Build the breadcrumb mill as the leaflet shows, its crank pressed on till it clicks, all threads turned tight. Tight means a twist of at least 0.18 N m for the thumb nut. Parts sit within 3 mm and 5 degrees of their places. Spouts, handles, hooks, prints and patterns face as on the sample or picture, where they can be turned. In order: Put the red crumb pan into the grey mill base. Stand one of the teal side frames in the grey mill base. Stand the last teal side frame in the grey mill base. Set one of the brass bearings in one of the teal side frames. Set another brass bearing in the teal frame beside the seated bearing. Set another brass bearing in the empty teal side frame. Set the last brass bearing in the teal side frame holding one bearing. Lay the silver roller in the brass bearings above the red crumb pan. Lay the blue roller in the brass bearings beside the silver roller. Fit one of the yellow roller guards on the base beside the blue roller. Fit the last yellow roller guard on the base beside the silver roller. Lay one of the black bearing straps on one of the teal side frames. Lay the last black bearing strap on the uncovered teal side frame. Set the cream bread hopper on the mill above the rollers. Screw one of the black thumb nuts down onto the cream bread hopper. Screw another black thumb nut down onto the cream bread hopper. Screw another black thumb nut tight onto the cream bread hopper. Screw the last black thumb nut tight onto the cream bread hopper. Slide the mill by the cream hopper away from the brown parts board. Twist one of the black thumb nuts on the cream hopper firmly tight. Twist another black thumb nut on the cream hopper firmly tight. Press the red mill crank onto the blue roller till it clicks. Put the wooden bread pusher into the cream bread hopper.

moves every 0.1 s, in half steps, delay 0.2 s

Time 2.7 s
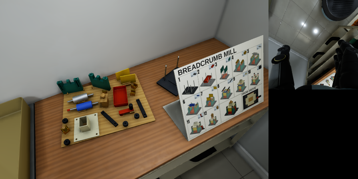C548 R551609195499600500415500552152t500408676i530590678m500590678r470590678e461478159

hold
R500496500
R500486500e500486500
R500472500e500470500
R500460500e500460500
R500452500e496456501
R500448500e496456501
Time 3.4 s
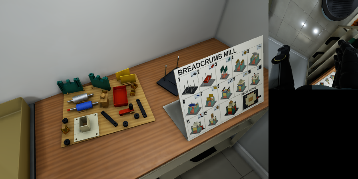C548 R551605195500600500415500552152t500408676i530590678m500590678r470590678e460475159

R500452500e497458499
R500460500e500460500
R500462500e500460500
R498462501e502460499
R497460499e500458500
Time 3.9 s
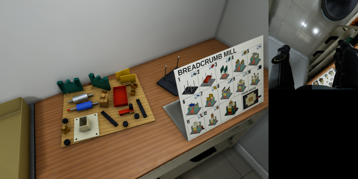C548 R552592195500600500415500552152t500408676i530590678m500590678r470590678e460464159

R499460498e500458500
R500460500e502460499
R500460500e502460499
R500460500e500458500
R500462500e503460501
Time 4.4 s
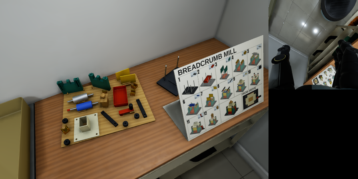C548 R551580195499600500415500552152t500408676i530590678m500590678r470590678e460450158

R500472500e507464500
R500486500e504478499
hold
hold
hold
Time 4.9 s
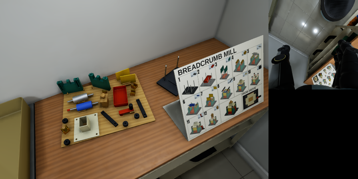C548 R551574195499600500415499552152t500408676i530590678m500590678r470590678e461443158

hold
R492498506
R480498513
R465494526500502500500
R448494538500504500500
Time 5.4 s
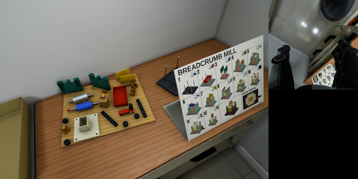C548 R550574195499600500415500552152t500408676i530590678m500590678r470590678e460443159

R427492552500504500500
R410490563500504500500
R400488570500504500500
R397488572501504502500
R397488572501506502500
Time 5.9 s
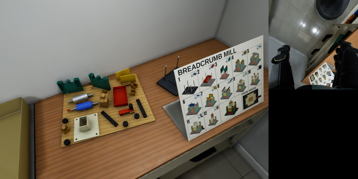C548 R532572209500600500416500555152t500408676i530590678m500590678r470590678e449438164

R395488574501506502500
R395488574501504502500
R396488575501504502500
R398488574501506502500
R396488575499506503500
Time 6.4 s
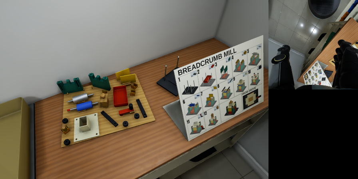C548 R501569230501600500420501559152t500408676i530590678m500590678r470590678e427432171

R395490574499504503500
R398490574501504502500
R400488573501504502500
R402488569501504502500
R415490560501504502500
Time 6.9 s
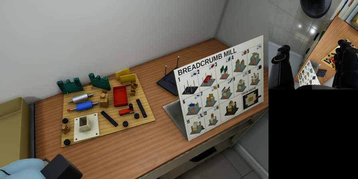C548 R476566248501600499422501563152t500408676i530590678m500590678r470590678e418431173

R432492549502504503500
R453496537
R467496527501502502500
R478498517
R485498510
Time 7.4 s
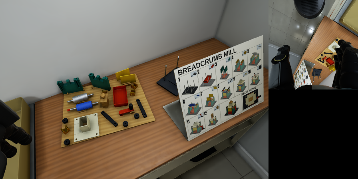C548 R457564261500600500424501565152t500408676i530590678m500590678r470590678e414431175

hold
hold
hold
hold
B500500498
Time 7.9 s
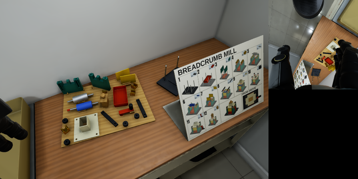C548 R455564263500600500425500566152t500408676i530590678m500590678r470590678e414431175

B500500490
B500500479
B500500469
B500500459
B500500450
R502500499 B500500442
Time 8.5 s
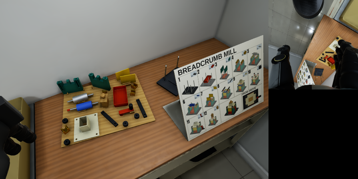C548 R461564260500600500428500570152t500408676i530590678m500590678r470590678e416431174

B500500436
B500500431
B500500428
B500500426
R501500498 B500500425
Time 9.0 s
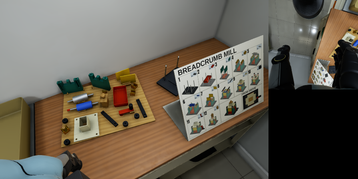C548 R486564241500600500448500585152t500408676i530590678m500590678r470590678e421431169

B500500427
B500500430
B500500434
B500500439
B500500447
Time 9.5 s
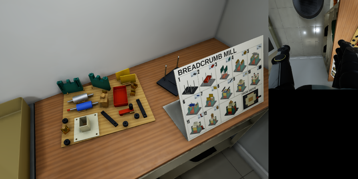C548 R505564217500600500470500596152t500408676i530590678m500590678r470590678e425431163

R499498502 B500500456
B500500465
B500500475
B500500485
R500500502 B501500495
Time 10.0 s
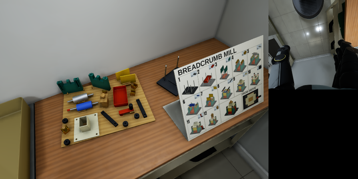C548 R516564196500600500489500599152t500408676i530590678m500590678r470590678e426431158

B504500500
B510500501
B517500500
B523500500
B529500500
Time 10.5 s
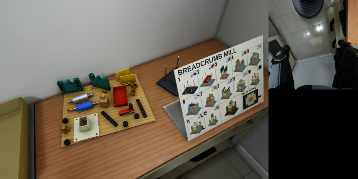C548 R518564193500600500491500600152t500408676i530590678m500590678r470590678e428431158

B534500500
B540500500
B545500500
B550500500
B554500499
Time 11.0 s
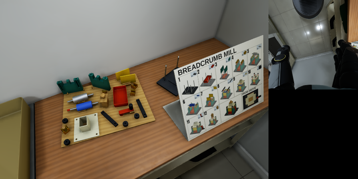C548 R534564198500600500491500600152t500408676i530590678m500590678r470590678e444431162

B559500499
B562500500
B565500500
B568500499
B571500499
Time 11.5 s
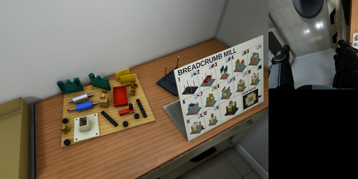C548 R564564205500600500492500600152t500408676i530590678m500590678r470590678e473431170

B572500499
B573500500
B574500500
B574500499
B574500499
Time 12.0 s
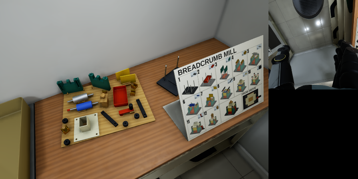C548 R601564215500600500492500600152t500408676i530590678m500590678r470590678e510431179

B573500499
B571500499
B569500499
R498500500 B567500500
B564500500
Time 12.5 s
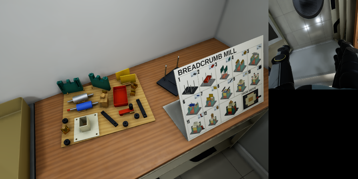C548 R643564225500600500492500600152t500408676i530590678m500590678r470590678e556431191

B561500500
B557500499
B553500499
B548500500
B543500500
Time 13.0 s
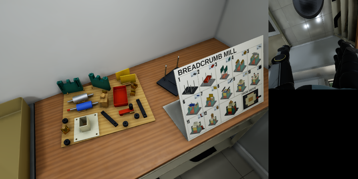C548 R672564233500600500492500600152t500408676i530590678m500590678r470590678e582431198

B538500500
B532500500
B526500500
B521500499
B515500500
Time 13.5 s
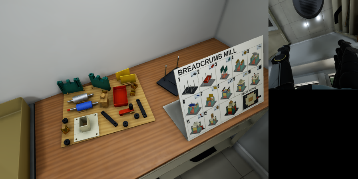C548 R694564238500600500492500600152t500408676i530590678m500590678r470590678e604431203

B508500500
B503500501
B501500504
B501500509
B502500515
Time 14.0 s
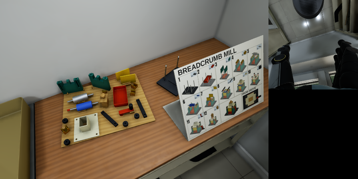C548 R701564240500600500492500600152t500408676i530590678m500590678r470590678e610431205

B504500521
B505500527
R500500502 B505500532
B506500537
B507500542
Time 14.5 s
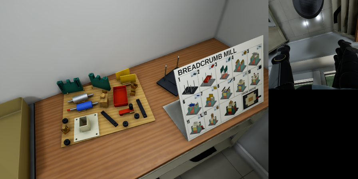C548 R699564248500600500486500599152t500408676i530590678m500590678r470590678e611431207

R502500501 B508500547
B509500551
B510500555
B511501559
R499500502 B512501564
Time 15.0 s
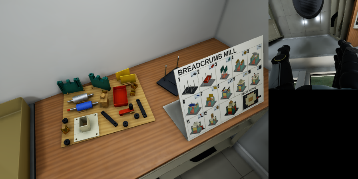C548 R693564270500600500468500595152t500408676i530590678m500590678r470590678e614431215

B512501566
B512501569
B513501572
B514501575
B514501577
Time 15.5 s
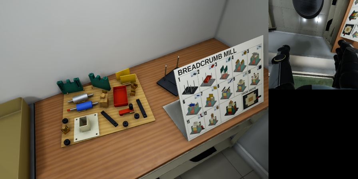C548 R680564295500600500448500586152t500408676i530590678m500590678r470590678e615431223

B514501579
B514501580
B514501581
B514501581
B515501581
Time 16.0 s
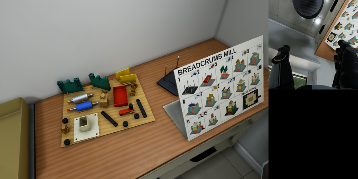C548 R652564324500600500424500565152t500408676i530590678m500590678r470590678e613431236

B515501581
R500500500 B515501581
B514501580
B514501579
B514501577
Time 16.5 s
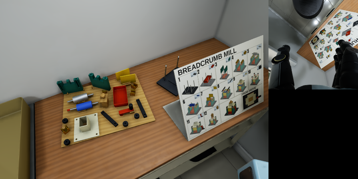C548 R622564341500600500409500541152t500408676i530590678m500590678r470590678e609431245

B513501575
B513501572
B512501569
B512501566
B511501563
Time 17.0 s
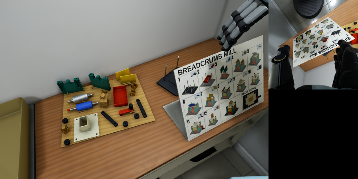C548 R586564349500600500401500514152t500408676i530590678m500590678r470590678e602431254

B511501559
B510501554
R502500500 B509501550
B508501546
B507501541
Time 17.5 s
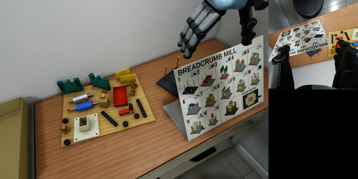C548 R557564349500600500400500490152t500408676i530590678m500590678r470590678e594431259

B506501536
B506501531
B505501525
B503501520
R502500501 B502501515
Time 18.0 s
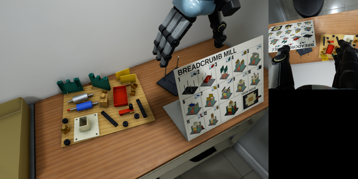C548 R539564344500600500403500476152t500408676i530590678m500590678r470590678e589431261

B502501510
hold
hold
hold
hold
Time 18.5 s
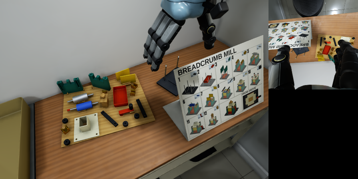C548 R533564343500600500404500471152t500408676i530590678m500590678r470590678e587431262

hold
R490504502 B500500500
R477508503
R456516505
R436524507500502500500
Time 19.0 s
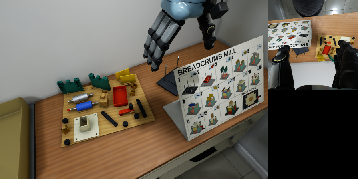C548 R532564343500600500404500471152t500408676i530590678m500590678r470590678e587432265

R413534510
R398540514
R389542514499502502500
R382542514
R379544512501502503500
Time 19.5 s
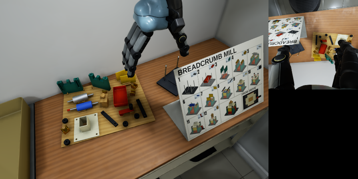C548 R510573346501600500404501472152t500408676i530590678m500590678r470590678e583438290

R378546514502502501500
R378546514502502501500
R380544515501502503500
R394540512501502503500
R413532510
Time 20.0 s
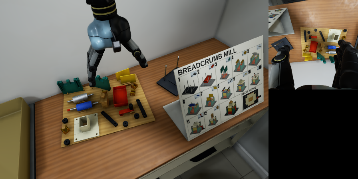C548 R481584349501600499403501474152t500408676i530590678m500590678r470590678e567449310

R435524509
R453516508503502503500
R472510505
R483504503
R493502501
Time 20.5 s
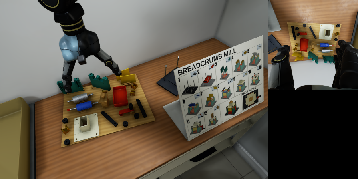C548 R458592352500600500403500476152t500408676i530590678m500590678r470590678e550461320

hold
hold
hold
R500500500
hold
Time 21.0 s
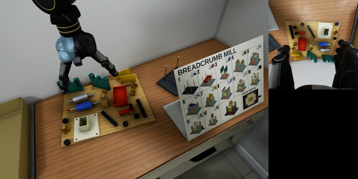C548 R457593352500600500403500476152t500408676i530590678m500590678r470590678e549462320

hold
R505508504t500501500i500499500m500499500r500499500
R510518511499500502500t500504500i500496500m500496500r500496500e508510517
R521534522498502504500t500508500i500492500m500492500r500492500
R533548534498504504500t500510500i500490500m500490500r500490500
R542568543498506505500t500510500i500490500m500490500r500490500
R550584550499506508500t500509499i500490499m500490499r500490499
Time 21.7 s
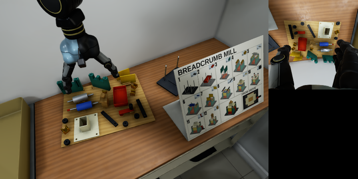C548 R460598355498600500403498477147t500413676i530584679m500584679r470584679e552464324

R556594557499506508500t500507499i500490499m500490499r500490499
R559596559499506508500t500506500i500489500m500489500r500489500
R555598555499506508500t500506500i500489500m500489500r500489500
R552596551499506508500t500507500i500489500m500489500r500489500
R542586543499506506500t500508500i500489500m500489500r500489500
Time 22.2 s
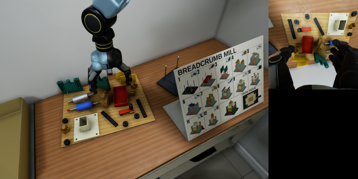C548 R472619368493600498402492482122t500424676i530569678m500569678r470569678e556472335

R532572532500504504500t500509499i500489500m500489500r500489500
R520554520501502503500t500509499i500488500m500488500r500488500
R511540509t500510500i500488500m500488500r500488500
R505528504t500510500i500488500m500488500r500488500
R500518500t500511500i500488500m500488500r500488500
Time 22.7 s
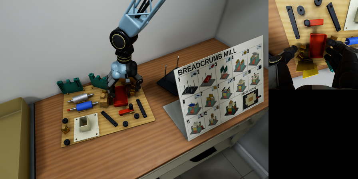C548 R482641378488599497402487487094t500435676i530553678m500553678r470553678e559485347

Rt500510500i500488500m500488500r500488500
Rt500510500i500488500m500488500r500488500
Rt500511500i500488500m500488500r500488500
Rt500512500i500488500m500488500r500488500
Rt500512500i500488500m500488500r500488500
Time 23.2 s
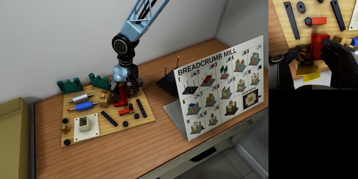C548 R482645379487599498402487487063t500449676i530535678m500535678r470535678e558487348

Rt500512500i500495500m500495500r500495500
Rt500512500i500495500m500495500r500495500
Rt500512500
Rt500512500
Rt500502499i500498499m500498499r500498499
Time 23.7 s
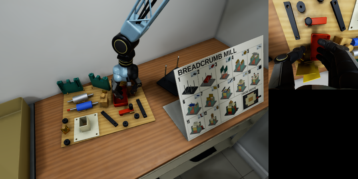C548 R482645379487599498402487487032t500466676i530521678m500521678r470521678e558487348

Rt500510497i500494498m500494498r500494498
Rt500501500i500499500m500499500r500499500
Rt500504501i500501501m500501501r500501501
R500502500t500499501i500502501m500502501r500502501
R501510498502502501500t500508498i500497499m500497499r500497499
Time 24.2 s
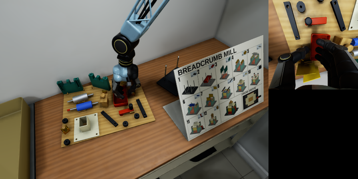C548 R482645379487599498402487487017t500476675i530517677m500517677r470517677e558487348

R501518498502504501500t500502500i500501500m500501500r500501500
R500526496e496516509
R499530497499502502500e494520513
R500528500499502502500e492516508
R500516500e492510503
